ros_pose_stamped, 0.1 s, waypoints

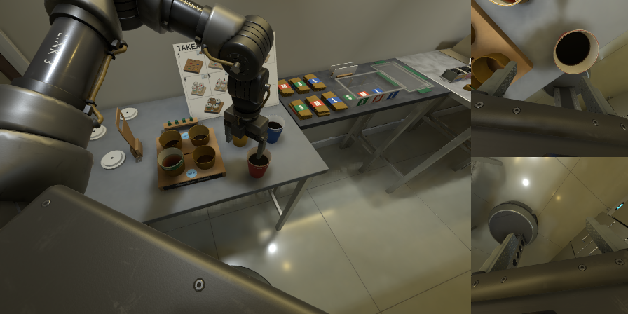R 339 -506 1059, 0 0 -100, 0 -100 0, 110. L 475 150 942, -1 1 -100, -22 -98 -1, 99. Base. Head 23 53. Camera 119 28 1380, 56 24 -80, 39 -92 0
right_pose: {position: {x: 0.3387, y: -0.5063, z: 1.0593}, orientation: {x: -1.000, y: 0.000, z: 0.000, w: 0.000}}
right_gripper: {position: 0.1100}
left_pose: {position: {x: 0.4750, y: 0.1503, z: 0.9419}, orientation: {x: -0.994, y: 0.110, z: 0.005, w: 0.004}}
left_gripper: {position: 0.0985}
base: {forward: 0.0000, left: 0.0000, turn_left: 0.000}
head: {pan: 0.399, tilt: 0.919}

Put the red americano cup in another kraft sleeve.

right_pose: {position: {x: 0.3386, y: -0.5057, z: 1.0599}, orientation: {x: -1.000, y: 0.000, z: 0.000, w: 0.000}}
left_pose: {position: {x: 0.4935, y: 0.1083, z: 0.9298}, orientation: {x: -0.998, y: 0.067, z: 0.002, w: 0.000}}
head: {pan: 0.388, tilt: 0.919}
